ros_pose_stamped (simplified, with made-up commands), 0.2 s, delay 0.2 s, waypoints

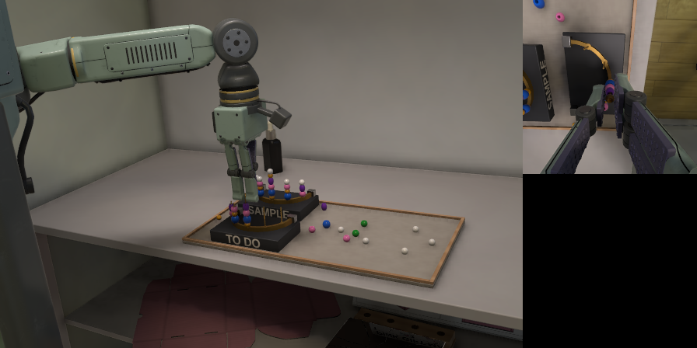R 700 -110 107, 0 0 -100, -98 19 0, 10. Base. Camera -147 -409 431, 90 29 -32, 28 -96 -8
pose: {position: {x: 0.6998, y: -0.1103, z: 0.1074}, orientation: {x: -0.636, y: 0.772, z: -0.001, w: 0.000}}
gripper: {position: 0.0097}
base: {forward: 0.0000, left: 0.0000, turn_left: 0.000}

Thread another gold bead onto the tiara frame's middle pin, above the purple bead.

pose: {position: {x: 0.7003, y: -0.1094, z: 0.1000}, orientation: {x: -0.640, y: 0.768, z: 0.000, w: 0.003}}
gripper: {position: 0.0078}
base: {forward: -0.0003, left: 0.0001, turn_left: 0.000}
